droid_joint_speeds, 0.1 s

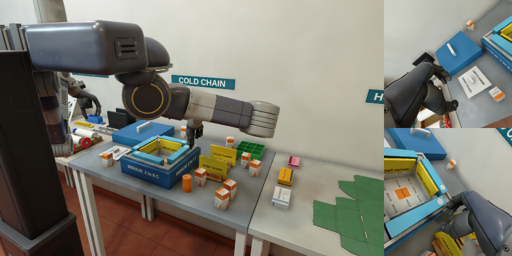R joints 47 73 -103 102 48 -50 40, 500 -102 149, 0 1 -100, 88 47 0, 21, tips 15 29 124, 24 65 125, 6 65 125, -10 41 66, -21 39 59. L joints 53 27 -8 119 32 -113 -24, 383 390 252, 0 0 -100, -100 0 0, 48, tips 15 -15 124, 23 -78 125, 6 -78 125, -10 -40 66, -21 -39 60. Torso joints 708. Base. Camera -312 -538 589, 82 44 -36, 47 -88 0

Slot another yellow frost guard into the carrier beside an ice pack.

[0.35, -0.07, -0.04, 0.15, -0.37, -0.23, 0.51, 0.78, 0.000, 0.000, 0.000, 0.000, 0.000, 0.000, 0.000, 0.000, 0.000, 0.000, 0.000, 0.000, 0.000, 0.000, 0.000, 0.00, 0.00, 0.00, 0.00, 0.00, 0.00, 0.00, 0.50, 0.000, 0.000, 0.000, 0.000, 0.000, 0.000, 0.000, 0.000, 0.000, 0.000, 0.000, 0.000, 0.000, 0.000, 0.000, 0.000, 0.000, 0.000, 0.00]
